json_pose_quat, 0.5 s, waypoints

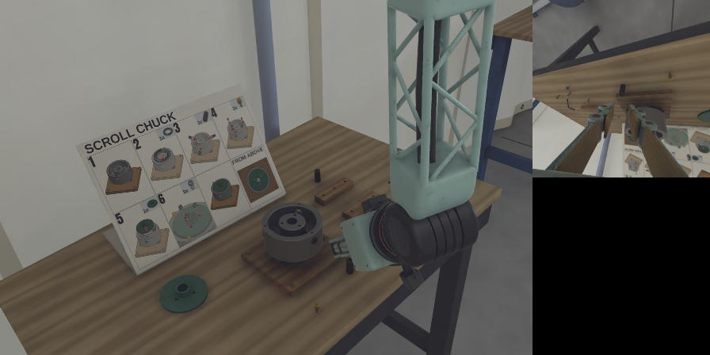R 368 -461 957, -33 -64 -69, 91 -41 -5, 34. Camera 922 -4 1597, -52 -65 -56, -75 66 -8
{"arm": {"position": [0.368, -0.461, 0.957], "rotation": [0.191, 0.767, 0.509, -0.342], "gripper": 0.034}}

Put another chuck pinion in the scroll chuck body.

{"arm": {"position": [0.362, -0.460, 0.950], "rotation": [0.190, 0.800, 0.462, -0.331]}}
